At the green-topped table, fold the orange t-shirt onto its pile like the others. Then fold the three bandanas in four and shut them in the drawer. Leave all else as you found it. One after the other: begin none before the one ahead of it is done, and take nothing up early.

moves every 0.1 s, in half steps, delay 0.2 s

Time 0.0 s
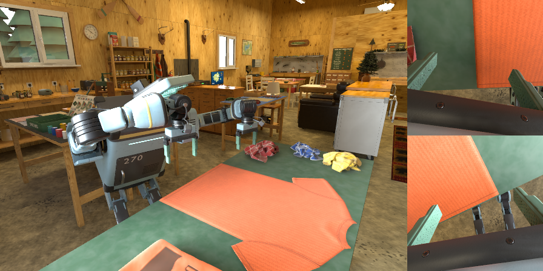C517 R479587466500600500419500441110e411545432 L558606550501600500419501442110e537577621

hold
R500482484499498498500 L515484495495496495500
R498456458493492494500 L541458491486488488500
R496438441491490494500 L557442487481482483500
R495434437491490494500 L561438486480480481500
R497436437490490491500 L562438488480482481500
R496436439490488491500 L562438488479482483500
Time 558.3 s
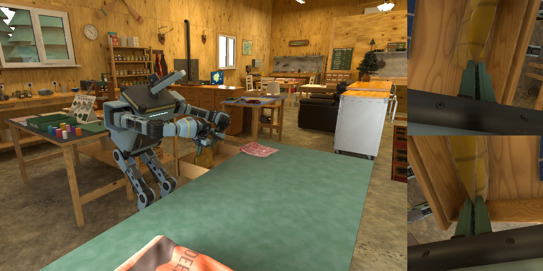C517 R492642619481596523576529441003e434586572 L514642648458590490425471559003e522604728

hold
hold
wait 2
R513510491 L513510491e502498492
R523518483499500498500 L523518483498500500500e504496482
R527522480 L528520478499500498500e501502480
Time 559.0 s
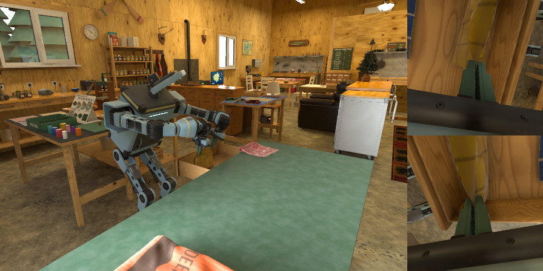C517 R492642619481596523576529441003e434586572 L514642648458590490425471559003e522604728

R527522480499500498500 L528520478
R526522479 L526522479499500498500
R526524479499500498500 L526522479
R525526483499500496500 L525526481499500498500
R522530485 L522530485497500497500
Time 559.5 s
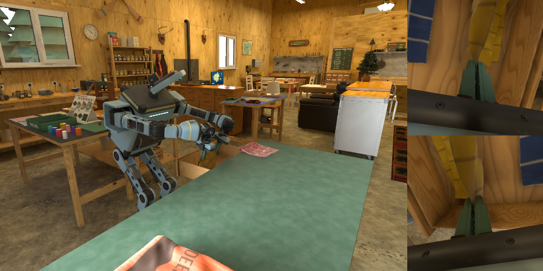C517 R499648613483596522576527441003e436588576 L521648642459590489424473560003e522604722

R520534486497500497500 L520534486
R520534486497500497500 L518534484499498498500
R520534484497500497500 L518534484499500496500
R518534484 L520534486497500495500
R515536487499500498500 L515536487
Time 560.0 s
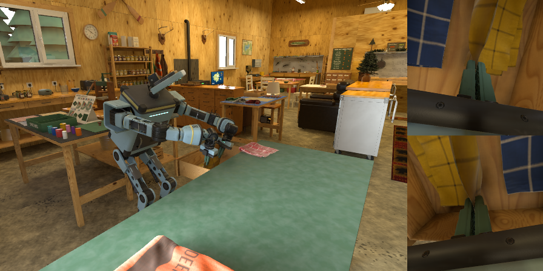C517 R506658608486597520577524440003e439593582 L528658637461591487424476560003e521608716

R513538491 L513538491
R512540493499500498500 L510540492499500498500
R510538492 L510538492
R507522498499500498500 L505522495
hold
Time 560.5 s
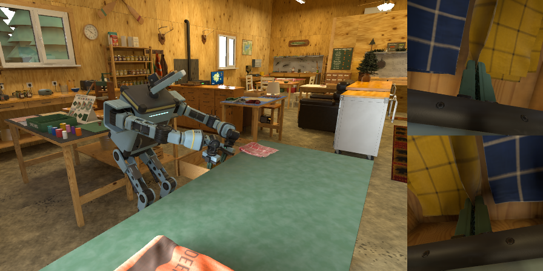C517 R509667605487597519577522440003e441597588 L531667635463592486423478560003e520611713

hold
L500500500
R500498498
R505492495499502498500 L505494497499500498500
R508486494 L508486494
R510482494499500498500 L510482492499500498500
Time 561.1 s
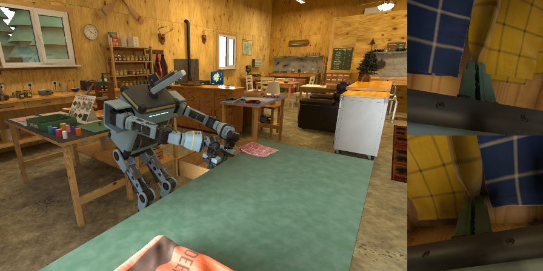C517 R509669605488598518577521440003e441598590 L532669634463592485423479560003e519611711

R510482492499500498500e506482499 L510484492497500497500
R510482492499500498500 L510484492
R510482492499500498500 L510484494499500498500
L505488495e504488499
hold
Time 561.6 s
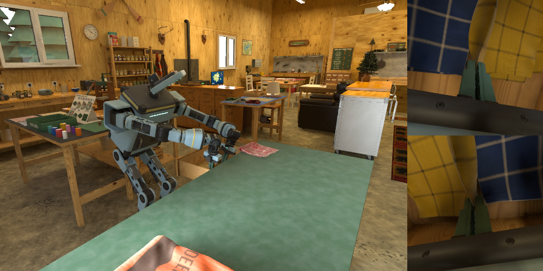C517 R512664603491598517577518439003e442594590 L534664632465592483423482561003e520610710

R500500500
hold
R500500500498500500537 L500500500500500500537
hold
hold
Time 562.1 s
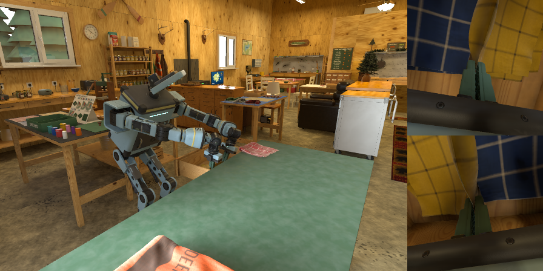C517 R513663602491598517577518439003e442594590 L535663632466592483422482561003e521609710

hold
hold
hold
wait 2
R495472503500500500503 L497470503
R493444504500498502505 L494440507500500498505
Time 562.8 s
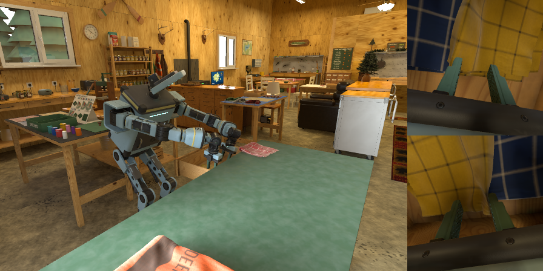C517 R513663602491598516577517439040e442594590 L535663632466593483422482561040e521609710

R491430504 L492428506
R492432508500500498500 L490432508499500498500
R493434511497500489500 L493432511495500488500
R492434517491500479500e474452444 L494434517493500478500
R489430520488500474500e470446445 L495432521492500471500
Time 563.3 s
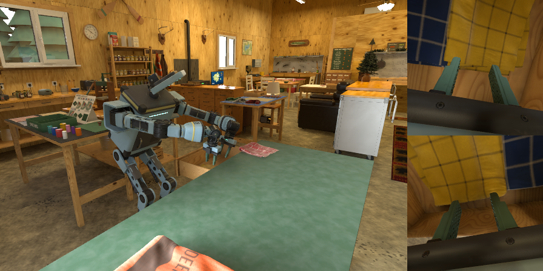C517 R511650604491598515578516439045e440587583 L533649633468593483422484561045e523604714

R489430522488500474500e475448459 L494430523491500469500
R490430522488500472500 L495430521491500469500
R493432521488500474500 L495432519492500471500
R495456513492500484500 L495458513496500481500e504474519
L499484506
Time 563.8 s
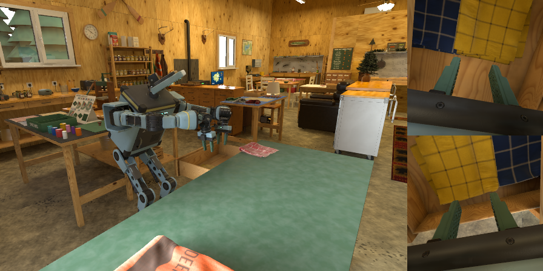C517 R509630609515599504579491439045e433574570 L532630639493597475421510561045e525596726

hold
hold
hold
B499502500
B499506500
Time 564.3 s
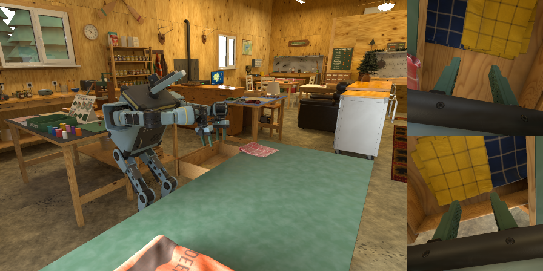C517 R508625611522598500578483439045e432570569 L531625640501596473422518560045e525593729

B498511500
B496515500
B495519500
B494523500
B494527500
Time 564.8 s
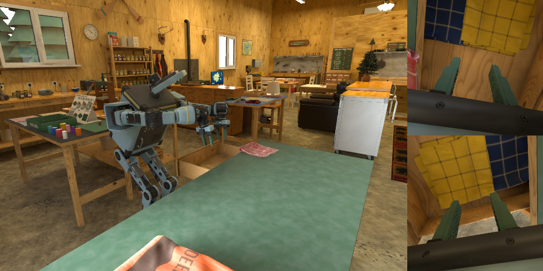C517 R510625615522598501578483439045e434570573 L533625644501596473422518560045e527593733

B493530500
B492532500
B491534500
B491536500
B491537499
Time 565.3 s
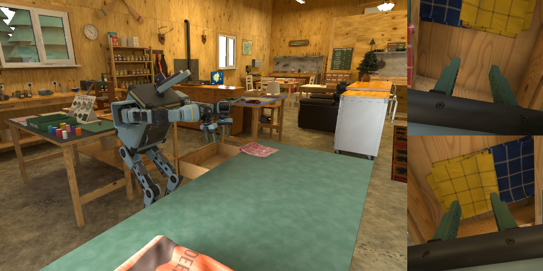C517 R517625631522598500578483439045e442570591 L540625660501596473422518560045e535593751

B491537499
B491537500
B492536500
B492535500
B492533500
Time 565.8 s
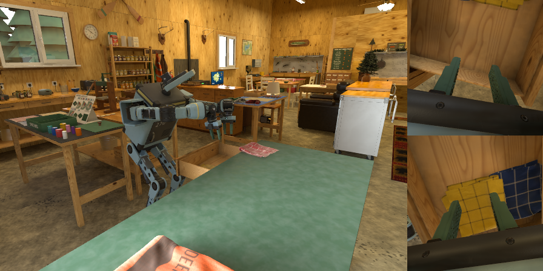C517 R525625650522598500578483439045e450570610 L549625679501596473422518560045e544593769

B492530500
B493527500
B494524500
B495521500
B496517500
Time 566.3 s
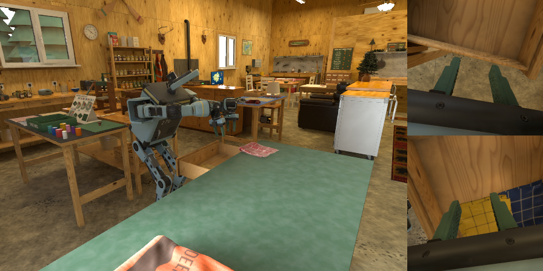C517 R532625664522598500578483439045e456570622 L555625694501596473422518561045e549593782

B497512500
B498507500
hold
hold
hold
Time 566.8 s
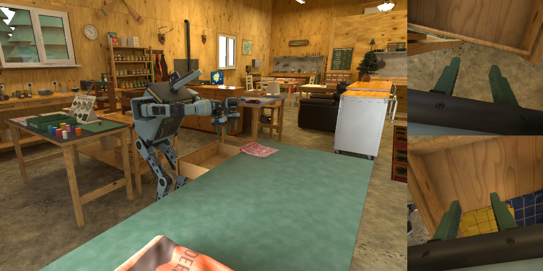C517 R536625672521598500578483439045e459570630 L559625702501596473422518560045e553593790

hold
hold
R510508478495498488500 L508508477495498488500
R519518457492496475500 L514518452489498479500
R520520449491496471500 L514522442488498474500
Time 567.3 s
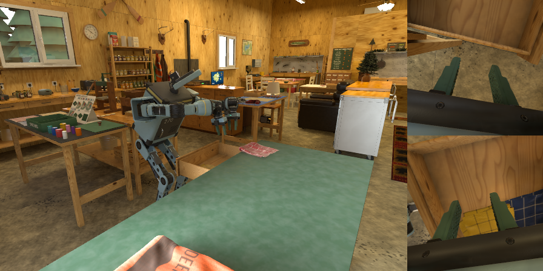C517 R536625672522598500578483439045e459570630 L559625702501596473422518561045e553593790

R521518447488496472500 L516520444486496474500
R520518451488494472500 L517518446486496474500
R520518451491494471500 L517518446486498474500
R520518449491496471500e472514473 L516518444486498474500
R520516449488496472500 L516518444486496474500
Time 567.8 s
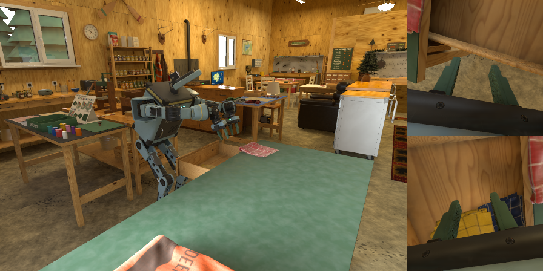C517 R541630659545589492573458446045e452574622 L563630688523590463428542555045e553597783

R518516451488496472500 L515518446486496474500
R518518451491496471500 L517518448488496472500
R520516451491496471500 L517516446488496472500
R517514455490496475500 L512514449487498476500
R509508471492498484500 L507508471491500486500
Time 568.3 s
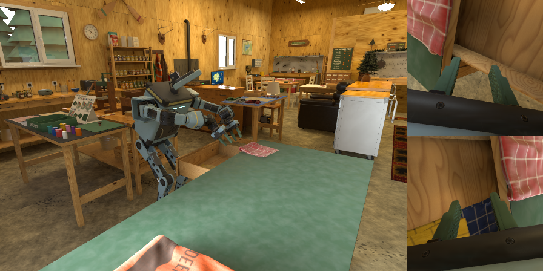C517 R546635645567573486560435454045e444580615 L567634672545576453440565546045e551603774

L502502490
hold
R500500500
hold
hold
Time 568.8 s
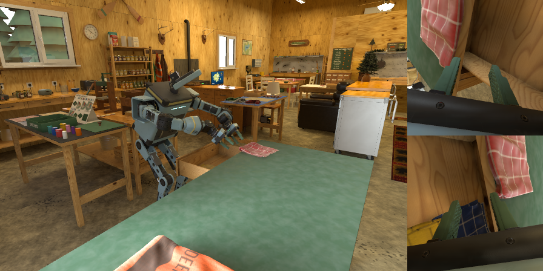C517 R548636639576563483552425459045e441585613 L569636665554567449447574542045e549606769

hold
hold
R500500498
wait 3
R509504496 L511504497499498498500
R520506493500498498500 L521506491
R527508492499498498500 L526508488
R527506492499500498500 L525506490499500498500
R524506493 L523506489
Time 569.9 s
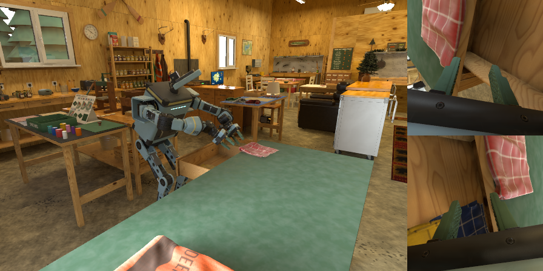C517 R551637637577562484552425459045e442586614 L572637664555566449448575541045e549606768

R524506493499500498500 L523508489499500498500
R525508492e518500512 L523506489e501494494
R525506490499500498500 L523508489499500498500
R521502489 L522504487
R517504488 L518502486
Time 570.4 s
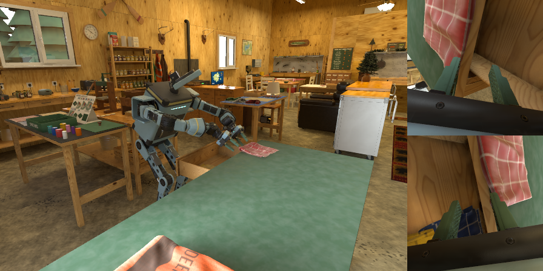C517 R558639635578561483551424460045e447587618 L579639661556564448449576540045e549606766

R518502486 L517500488
R519502488 L517502488
R517502488 L518502486
R516502485 L518502486
R515498487 L515498489
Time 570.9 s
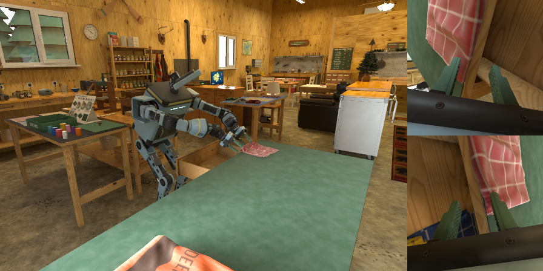C517 R563640632578560483551423460045e449587620 L583640658556564448450577540045e548606763

R514494491 L513496491
R512492493 L511494490
R510492492500500500495 L511492490500500500495
R508486492 L510484494
R505482495 L505478497
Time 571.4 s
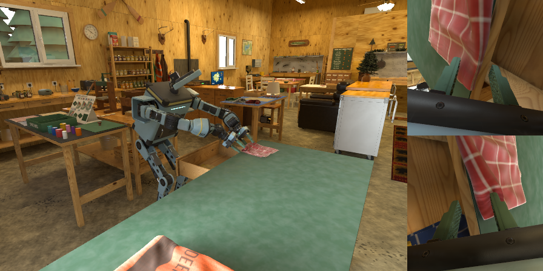C517 R567639629578560483551423460045e452587622 L587639654556564448450577540045e547605759

R502486499 L500486498
L500496500
hold
hold
hold
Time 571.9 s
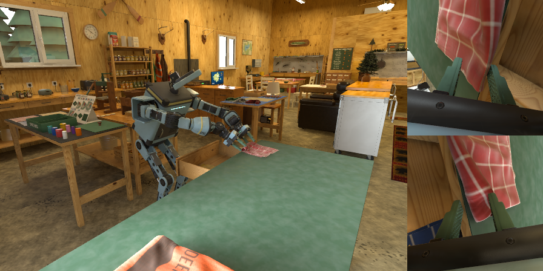C517 R568636628578560483551423460040e452585622 L589636653556564448449577540040e548603758

hold
R505494497501500502513 L503494497500500502513
R508490492501500504526 L506490493501500504526
R510486492501500504500 L508488492503500505500
R510490492503500505500 L506490493503502505500
R510494492508500510500 L507496496508500510500
R508500492512502517500 L507502496513500515500
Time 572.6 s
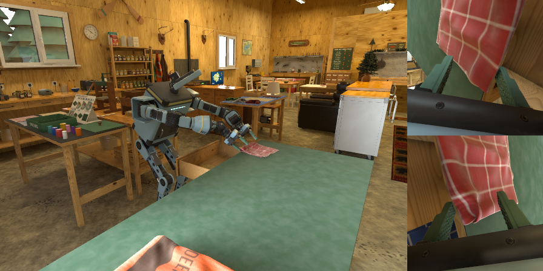C517 R570634627576562483552425460066e454583623 L590634652555566448448575540066e548602756

R508502494516502520500 L506504493516500520500
R509504496516500520495 L505506495516500520495
R507506496514500518500 L503504497514500518500
R507506496513500515495 L502506499512500517495
R505506495511500515500 L502506499511500515500
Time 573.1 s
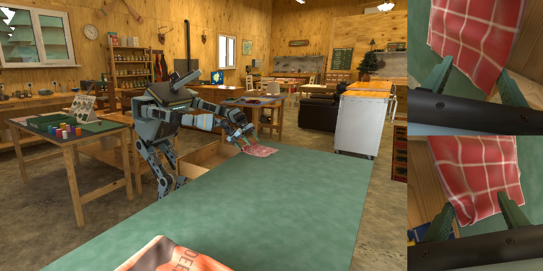C517 R572634625566574491562439451061e460583630 L591634651544579456438562548061e546597748

R505504497509500513500 L500506500509500513500
R503504497506500510500 L500504500508500510500
R500504500503500505500
R500502500
hold
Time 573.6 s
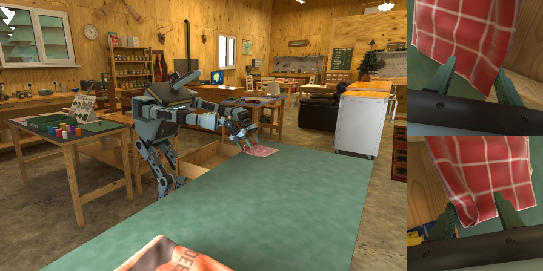C517 R573635624556583499569453446056e468584644 L592636651533588465430548554056e543593740

hold
hold
R502500499500500500496 L502502499500500500496
R503502497500500500492 L503502497502500500492
L503500497
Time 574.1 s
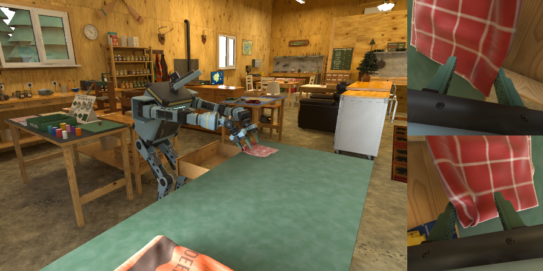C517 R573635624556583500570453446052e469584646 L592636651533588465430547554052e543593740

R500502500500500500492 L503500497500500498492
R498502501 L502502499
R495504503500500500492 L500504500500500500492
R495506503 L500506502
R497504503500500500495 L500506502500500500495
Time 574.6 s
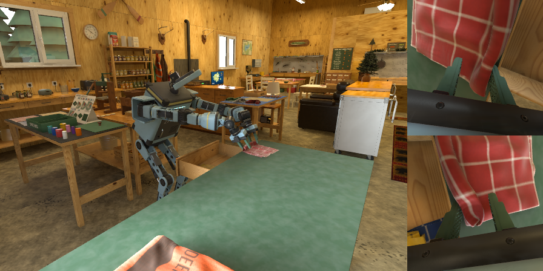C517 R573636624556583500570453446033e470584647 L593637650533588466430547554033e542592738

R495504503 L498504501
R495502503500500500493 L497502503500500500494
R495504503 L497502503
R495502503500500500495 L495504503500500500494
R495504503
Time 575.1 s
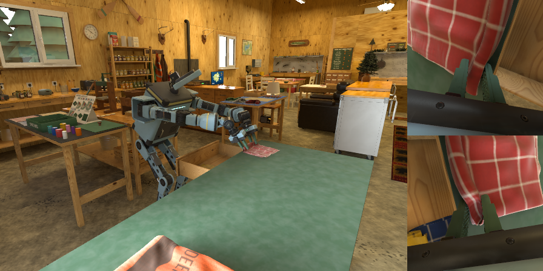C517 R572637625556583500570453446020e467585641 L592638651533588466430547554021e542593739

R495502503500500500492 L497502503500500500493
R495504505500500500492 L495502503
R495504505 L495504503500500500495
R495504503e494494490 L495504503
R495504503 L495510505
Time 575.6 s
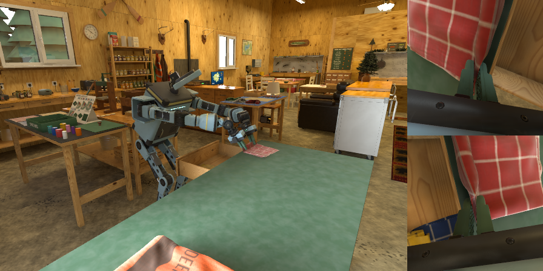C517 R571638626556583499570453446006e465585638 L591638651533588466431547554004e543594741

L497510505
hold
hold
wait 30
R492494508499500498500 L492500508500500500500e509494514
R482486516497500495500 L482494516498500500500e515498530
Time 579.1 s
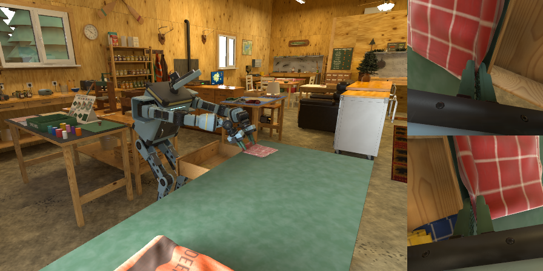C517 R570638626556583499569453446006e463584636 L590638652534587465431548554004e544595742

R475488517497500495500 L474496521
R473498518 L473502520
R473502518 L473504518
R471502520 L473504518
R471502520 L471502520
